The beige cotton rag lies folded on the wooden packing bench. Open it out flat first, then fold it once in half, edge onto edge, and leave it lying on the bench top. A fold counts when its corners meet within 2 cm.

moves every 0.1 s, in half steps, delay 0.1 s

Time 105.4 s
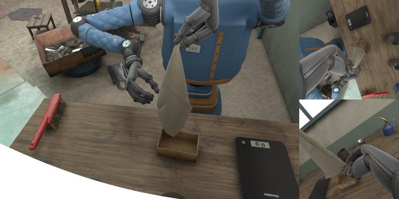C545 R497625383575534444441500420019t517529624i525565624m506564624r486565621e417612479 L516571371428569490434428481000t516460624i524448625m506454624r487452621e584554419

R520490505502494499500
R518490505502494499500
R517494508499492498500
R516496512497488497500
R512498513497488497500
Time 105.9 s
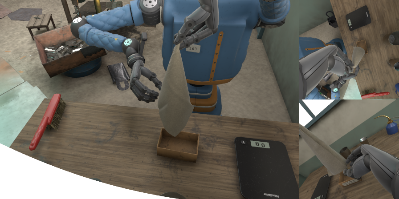C545 R501624384578534448444501417019t517529624i525565624m506564624r486565621e418613478 L516571371428569490434428481000t516460624i524448625m506454624r487452621e584554419

R508498514498488499500
R505498511499492498500
hold
hold
hold
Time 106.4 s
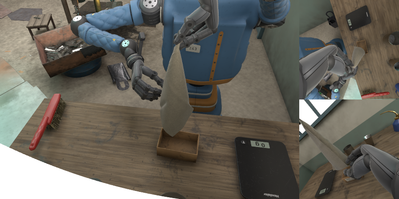C545 R503624386583531454452501413019t517529624i525565624m506564624r486565621e417612480 L516571372428569490434428481000t516460624i524448625m506454624r487452621e584554419

hold
hold
hold
hold
hold
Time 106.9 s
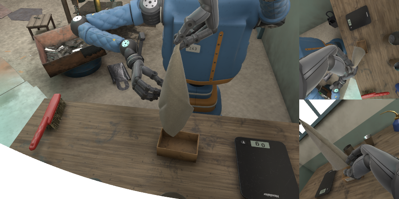C545 R503624386583531454452501413019t517529624i525565624m506564624r486565621e417612480 L516571371428569490434428481000t516460624i524448625m506454624r487452621e584554419

hold
hold
hold
hold
hold
